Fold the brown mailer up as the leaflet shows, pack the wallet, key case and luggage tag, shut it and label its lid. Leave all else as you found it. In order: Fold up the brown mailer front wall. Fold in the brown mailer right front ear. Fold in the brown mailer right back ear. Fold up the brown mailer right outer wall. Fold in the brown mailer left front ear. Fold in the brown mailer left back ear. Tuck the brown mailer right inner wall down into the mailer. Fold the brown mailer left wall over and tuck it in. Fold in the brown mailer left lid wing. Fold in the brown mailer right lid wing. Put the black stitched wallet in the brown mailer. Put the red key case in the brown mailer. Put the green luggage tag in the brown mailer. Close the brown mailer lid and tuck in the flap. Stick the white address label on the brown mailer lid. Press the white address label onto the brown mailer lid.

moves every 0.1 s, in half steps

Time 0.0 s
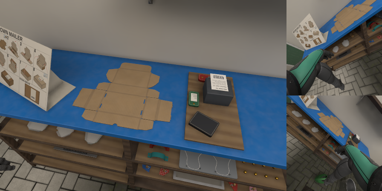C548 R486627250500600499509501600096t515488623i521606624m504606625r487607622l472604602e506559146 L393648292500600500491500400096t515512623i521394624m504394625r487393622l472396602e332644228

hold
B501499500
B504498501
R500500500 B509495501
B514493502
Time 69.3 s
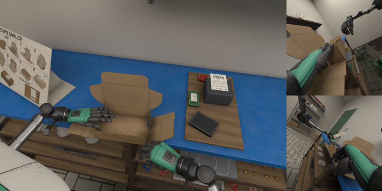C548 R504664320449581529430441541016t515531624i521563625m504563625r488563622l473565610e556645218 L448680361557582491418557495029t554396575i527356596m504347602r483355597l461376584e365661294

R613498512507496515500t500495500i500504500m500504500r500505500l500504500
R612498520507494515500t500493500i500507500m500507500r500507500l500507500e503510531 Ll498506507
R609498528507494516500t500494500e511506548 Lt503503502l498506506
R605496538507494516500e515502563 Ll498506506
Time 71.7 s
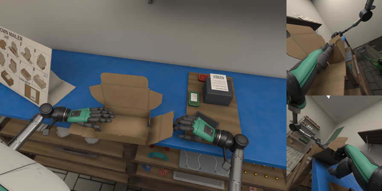C548 R533666350424558528445419519036t515521624i521572625m504572625r487573622l473575610e552651260 L448680360557582491418557495029t555396575i527356596m504347602r483355597l460377585e365661294

R456490515502482504500t500498500i500502500m500502500r500502500l500502500
R463464510502486504500t500497500i500502500m500502500r500502500l500502500
R458462510500488504500i500502500m500502500r500502500l500502500e496494515
R445466514500486504500t500496500i500504500m500504500r500504500l500504500e491496519
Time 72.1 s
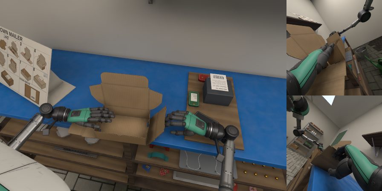C548 R525660351420556520446417513042t515518624i521575625m504575625r487576622l473578610e549651265 L448680361557582492418557495029t555396575i527356596m504347602r483355597l460377585e365661294

R429472519500484504500t500498500i500502500m501503500r500502500l500502500e482500528
R412482520500484504500t500495500i500505500m501507500r500504500l500505499e475510527
R405492519499488498500t500498500i500502500m501505500r500502500l500502499 Lt501502502l498504504
R419506515498494486500t500496500i500505500m500505500r500504500l500504500
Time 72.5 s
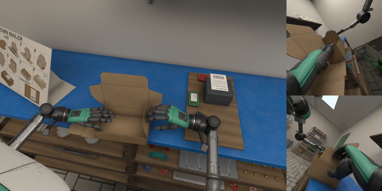C548 R510656354417555512446416508050t514515624i521578625m505581625r487580622l473582609e545652270 L448680361557582491418557495029t555396575i527356596m504347602r483355597l460377585e365661294

R439516510496498471500m500501500r500502500l500502500
R458524508494500463500t501497500i500506500m499502500r500502500l500502500 Lt501501502
R472526506494500459500r500502500
R483526506494502459500i500501500 Lt502502502l499504505
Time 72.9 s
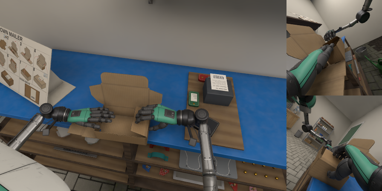C548 R500661355435575509425434510057t515511624i521584625m504583625r487583622l473585609e546650271 L449680360557582491418557495029t555396574i527356596m504347602r483355597l460377585e365661294

R489526505493500459500i500498500r500500499 Lt502502502
R494524505493500461500t500501500m500500501r500499500 Ll499505506
R495520504495500460500t500505500m500499500r500495500l500495500 Lt503502502l498504505
R495514502495500460500t500508500i500497500m500498500 Ll498505505
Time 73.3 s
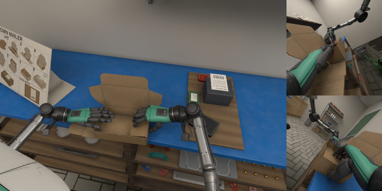C548 R500666355458590506411457512054t515513624i521582625m504583625r487580622l473582609e549647272 L448680360557582492418557495029t556396575i527356596m504347602r483355597l461375583e365661294

R495512504493500459500t500508500i500497500m500497500r500496500 Ll497506506
R495514504493500459500t500507499i500496500m500497500r500497500l500497500 Lt503502501l497506506
R494514505493500461500i500496500m500496500r500497500l500497500
R495518504494500463500t500505499i500496500m500496500r500496500l500496500 Lt502502501l496505504
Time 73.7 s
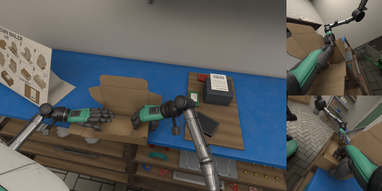C548 R500668355480598503403480514045t515519624i521578625m504580625r487576622l473578609e550642276 L448680360557582492418557496030t556396575i527356596m504347602r483355597l462377585e365661294

R497520503495500465500t500505500i500496500e502478519 Ll495505504
R499522503495500469500i500496500m500497500r500497500l499497500 Lt502501501l495505504
R501522502496500477500t500505500r500497500 Lt504502501l495505504
R503522503499500492500i500497500m500497500r500497500l500497500 L501514502t502501501l495505503
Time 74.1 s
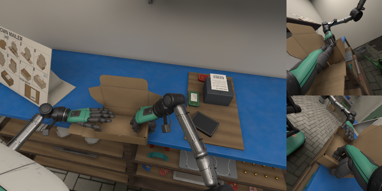C548 R500672355502600500401502514037t515523624i521574625m504575625r487572622l472574609e550639279 L448680360557581493418557496030t556396575i527356596m504347602r483355597l461377586e365661294

R506518504501500502500t501505499i500496500m500497500r500497500l500497500 L501506502t502501500l495505502
R508512503t501507499i500496500m500497500r500499500l500497500 L501498502l495504501
R507504501502498504500t501508499i500495500m500497500r500499500l500497500 L501492502l496503500
R506500499501498502500t500508499i499495499m500497499r500498500 L501490502l498502499
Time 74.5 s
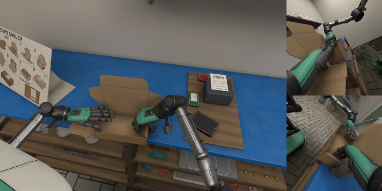C548 R501674356501600500401501513030t516527623i521571625m504572625r487570622l472571609e550640278 L448679361556582490417556494030t557397575i527356596m504347602r483355597l456381587e364660294

R506498499501498502500t500508498i499493498m500496499l500497500 Lt499499500l502499500
R504498500500498500500t500508498i500492498m500496499 L499498498t498499500l504497500
R504498500500496500500t500509498i500492499m500496500r500498500l500498500
R504498498t500510498 Ll502499499
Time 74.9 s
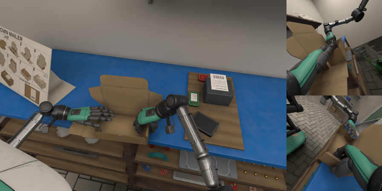C548 R502673356500600500401500511024t515529623i521568625m504569625r487568622l473568609e550639278 L448678360556582490417555494030t556396575i527356596m504347602r483355597l460379587e364660295

R505498498500496500500t501512497i500491498m500496499r500498499l500498500 L500500500l501498498
R506498499t501513497i500490498m500495499r500498499l500498500 Ll500498498
R506500499500496500500t501515496i500489497m501494499l500498500
Rt501516495i499489497
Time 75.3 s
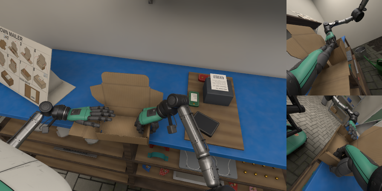C548 R503673355500600500400500509022t516530624i521568625m504568625r487567621l473566609e550639278 L448678361556582490417555494030t556396575i527356596m504347602r483355597l460377585e364660295

Rt501518494i499488496m500494498l500498500
Rt501519494i499487497m500493498
Rt501520494
Rt501520493i500486496r500498500
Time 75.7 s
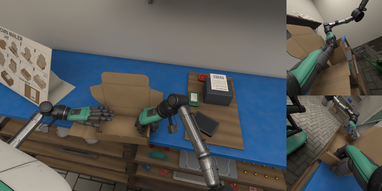C548 R504673355500600500400500509019t516532623i521566625m504566625r487566621l473564609e550639278 L448678361556582490417555494030t556396575i527356596m504347602r483355597l460377585e364660295

Rt501521492i500485495m500492497l500499500
hold
hold
Rt501516494m501494498r500498500l500499500
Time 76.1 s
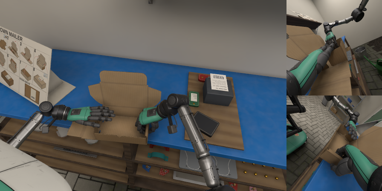C548 R504673355500600500400500509009t515538621i521562624m504563624r487565621l473563609e550639278 L448678361556582490417555494030t556396575i527356596m504347602r483355597l460377585e364660295

hold
R499498498
Rt501512496i499489497m500495499r500498500l500499500
R499498498
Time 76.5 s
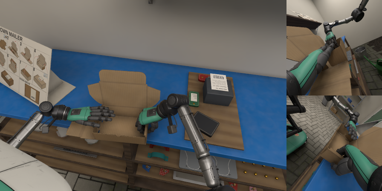C548 R503673355500600500400500509004t515540621i521560624m504560623r487562621l473562609e550639278 L448678361556582490417555494030t556396575i527356596m504347602r483355597l460377585e364660295

Ri499489497m500495499l500498500
Rt501513495i500489496m500495498r500498500
Ri500489496m500495498l500498500
Rm500495498
Ri499489496r500498500
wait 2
Rt502515495i499489496m500495498r500497499l500499500
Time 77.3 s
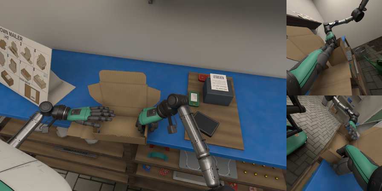C548 R503673355500600500400500509004t515540622i521559624m504559624r487560621l473560609e550639278 L448678361556582490417555494030t556396575i527356596m504347602r483355597l460377585e364660295

Rt501508498i500494498m500497499r500499500
Rt500501500i500499500m500499500r500501500l500501500
Rt500499500i500501500m500501500
Rt500499500i500501500m500502500r500502500l500503500
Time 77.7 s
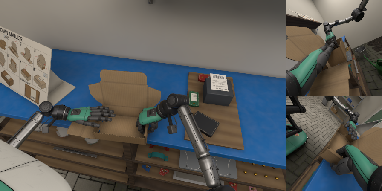C548 R503673355500600500400500509007t515538623i521560625m504560624r487560621l473560609e550639278 L448678361556582490417555494030t556396575i527356596m504347602r483355597l460377585e364660295

Rt500498499i500502499m500502499r500503500l500503500
Rt500498499i500502499m500503499r500503500l500503500
Rt500491500i500507500m500506500r500508500l500509500
Rt500490501i500506501m500506501l500509500
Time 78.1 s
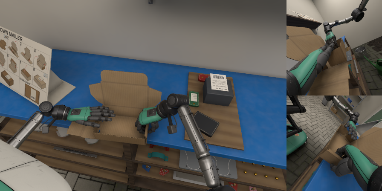C548 R503673355500600500400500509014t515535622i521564624m504564623r487565621l473565609e550639278 L448678361556582490417555494030t556396575i527356596m504347602r483355597l460377585e364660295

Rt500491502
Rt500495502i500502501m500502501
R501494497t500492501i500506500m500506501r500506500l499506500
R501486497m500506501
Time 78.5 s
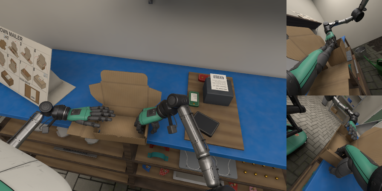C548 R503673355500600500400500509028t515525624i521569625m504569625r487570621l473572609e550639278 L448678361556582490417555494030t556396575i527356596m504347602r483355597l460377585e364660295

R502476499500502504500i500504500
R503470501500502511500l500501500
R506468499503502521500
R508470499504504529500
